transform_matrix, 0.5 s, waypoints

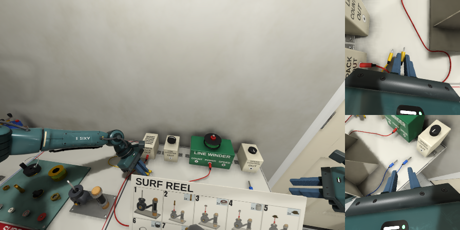R 396 -348 158, 34 55 -76, 85 -53 0, 28. L 440 187 48, -8 -53 -84, -99 15 0, 10. Base. Camera 116 13 591, 82 12 -56, 15 -99 0
right matrix: 0.401 0.850 0.341 0.396 0.649 -0.526 0.550 -0.348 0.647 0.001 -0.763 0.158; gripper: 0.028
left matrix: -0.124 -0.989 -0.082 0.440 -0.835 0.149 -0.529 0.187 0.536 0.003 -0.844 0.048; gripper: 0.010
base: 0.000 0.000 0.000

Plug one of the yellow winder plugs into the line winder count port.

right matrix: 0.401 0.850 0.341 0.396 0.649 -0.526 0.550 -0.348 0.647 0.000 -0.763 0.157
left matrix: 0.192 -0.974 0.121 0.456 -0.831 -0.227 -0.507 0.133 0.522 -0.003 -0.853 0.078; gripper: 0.000
